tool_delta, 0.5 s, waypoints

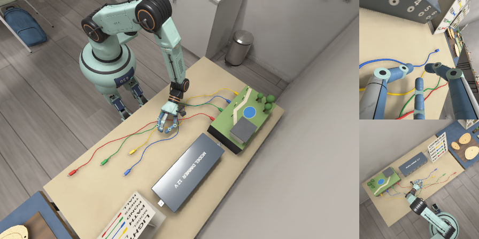R -40 817 353, -33 47 -82, -90 -42 12, 26, tips 0 -21 146, 18 11 147, -18 11 147. Base. Camera 880, 5 89 45, 100 -6 0

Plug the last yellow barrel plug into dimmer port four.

R493590615458472525501t500500500i500500500m500500500 B500500500
